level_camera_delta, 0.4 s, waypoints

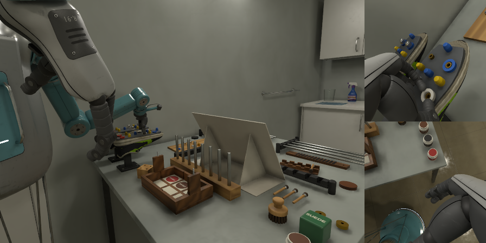R -153 37 264, -58 66 48, 71 69 -8, 96, tips 15 -12 123, 21 106 124, 4 106 125. L -208 249 1029, 0 100 1, 31 0 -95, 8, tips 16 -30 107, 18 -62 108, 7 -45 63. Base. Camera 416, -1 18 98, 100 4 0

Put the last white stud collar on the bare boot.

R500500500t500500500i500500500 L500502500500501500492t501491495i502512494m500500500 B500499500
